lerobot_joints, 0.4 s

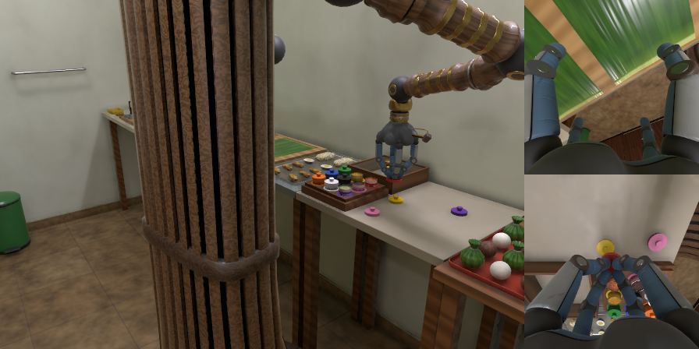R joints 43 70 -113 106 64 -75 -54, 581 -136 110, 0 0 -100, -57 82 0, 11, tips 0 -16 179, 15 0 178, 0 14 178, -15 1 178. L joints 9 67 87 67 -67 -84 13, 617 736 164, 0 0 -100, 0 -100 0, 195, tips 0 110 179, 110 0 179, 0 -110 179, -110 0 179. Torso joints 526. Base. Camera -667 -752 581, 67 67 -34, 70 -71 -2
{"right_j1.pos": 43.0, "right_j2.pos": 70.2, "right_j3.pos": -112.7, "right_j4.pos": 106.3, "right_j5.pos": 63.6, "right_j6.pos": -75.4, "right_j7.pos": -54.4, "right_grip.pos": 5, "right_thumb_x.pos": 0.0, "right_thumb_y.pos": -16.4, "right_thumb_z.pos": 178.6, "right_index_x.pos": 15.1, "right_index_y.pos": -0.3, "right_index_z.pos": 177.8, "right_middle_x.pos": 0.3, "right_middle_y.pos": 13.7, "right_middle_z.pos": 178.1, "right_ring_x.pos": -14.8, "right_ring_y.pos": 0.7, "right_ring_z.pos": 178.2, "left_j1.pos": 8.9, "left_j2.pos": 66.6, "left_j3.pos": 86.6, "left_j4.pos": 67.4, "left_j5.pos": -66.9, "left_j6.pos": -84.0, "left_j7.pos": 13.2, "left_grip.pos": 100, "left_thumb_x.pos": 0.0, "left_thumb_y.pos": 109.8, "left_thumb_z.pos": 178.8, "left_index_x.pos": 109.9, "left_index_y.pos": 0.0, "left_index_z.pos": 178.8, "left_middle_x.pos": 0.0, "left_middle_y.pos": -109.8, "left_middle_z.pos": 178.8, "left_ring_x.pos": -109.8, "left_ring_y.pos": 0.0, "left_ring_z.pos": 178.8, "t1.pos": 526.2, "forward.pos": 0.0, "left.pos": 0.0, "turn_left.pos": 0.0}

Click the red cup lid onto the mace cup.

{"right_j1.pos": 33.7, "right_j2.pos": 68.3, "right_j3.pos": -109.1, "right_j4.pos": 102.8, "right_j5.pos": 63.7, "right_j6.pos": -77.5, "right_j7.pos": -49.4, "right_grip.pos": 0, "right_thumb_x.pos": 0.0, "right_thumb_y.pos": -3.2, "right_thumb_z.pos": 171.2, "right_index_x.pos": -3.3, "right_index_y.pos": -0.3, "right_index_z.pos": 166.4, "right_middle_x.pos": 0.3, "right_middle_y.pos": -4.3, "right_middle_z.pos": 167.1, "right_ring_x.pos": 4.2, "right_ring_y.pos": -3.3, "right_ring_z.pos": 167.2, "left_j1.pos": 8.9, "left_j2.pos": 66.5, "left_j3.pos": 86.6, "left_j4.pos": 67.4, "left_j5.pos": -66.9, "left_j6.pos": -84.0, "left_j7.pos": 13.2, "left_grip.pos": 100, "left_thumb_x.pos": 0.0, "left_thumb_y.pos": 109.8, "left_thumb_z.pos": 178.8, "left_index_x.pos": 109.9, "left_index_y.pos": 0.0, "left_index_z.pos": 178.8, "left_middle_x.pos": 0.0, "left_middle_y.pos": -109.9, "left_middle_z.pos": 178.8, "left_ring_x.pos": -109.9, "left_ring_y.pos": 0.0, "left_ring_z.pos": 178.8, "t1.pos": 527.0, "forward.pos": 0.0, "left.pos": 0.0, "turn_left.pos": 0.0}
